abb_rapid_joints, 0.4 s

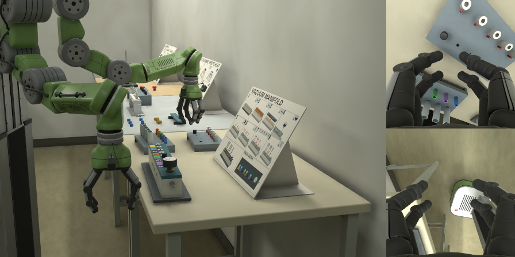R joints 43 -27 81 43 139 120 -99, 367 -461 935, 0 0 -100, -96 -27 0, 68, tips 18 -42 146, 18 42 146, -18 42 146, -18 -42 147. L joints 28 1 51 52 132 132 -117, 488 412 947, -1 -1 -100, 76 -65 0, 24, tips 18 20 146, 18 -20 147, -18 -20 146, -18 20 146. Torso joints 819. Base. Camera 634 -1548 1384, -7 97 -23, 100 7 0
T_ROB_R: MoveAbsJ [42.7,-27.0,80.8,43.2,139.1,119.8,-99.1], vmax, fine, tool0;
T_ROB_R: g_MoveTo 67.7;
T_ROB_R: Set_thumb [18.4,-42.1,146.4];
T_ROB_R: Set_index [18.4,41.6,146.3];
T_ROB_R: Set_middle [-18.4,42.0,146.2];
T_ROB_R: Set_ring [-18.4,-41.7,146.6];
T_ROB_L: MoveAbsJ [27.9,0.7,50.8,52.5,132.1,131.7,-116.9], vmax, fine, tool0;
T_ROB_L: g_MoveTo 23.8;
T_ROB_L: Set_thumb [18.4,20.0,146.4];
T_ROB_L: Set_index [18.4,-19.7,146.6];
T_ROB_L: Set_middle [-18.4,-19.9,146.3];
T_ROB_L: Set_ring [-18.4,20.3,146.5];
Set_torso [818.7];
Set_base [0.0,0.0,0.0];

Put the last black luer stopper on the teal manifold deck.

T_ROB_R: g_MoveTo 68.2;
T_ROB_R: Set_thumb [18.4,-42.3,146.4];
T_ROB_R: Set_index [18.4,42.4,146.3];
T_ROB_R: Set_middle [-18.4,42.3,146.2];
T_ROB_R: Set_ring [-18.4,-42.4,146.6];
T_ROB_L: MoveAbsJ [30.2,5.4,44.4,50.3,136.4,124.5,-114.7], vmax, fine, tool0;
T_ROB_L: Set_thumb [18.3,20.3,146.6];
T_ROB_L: Set_index [18.4,-20.0,146.6];
T_ROB_L: Set_middle [-18.4,-19.3,145.9];
T_ROB_L: Set_ring [-18.4,20.4,146.4];
Set_base [0.2,0.0,0.0];
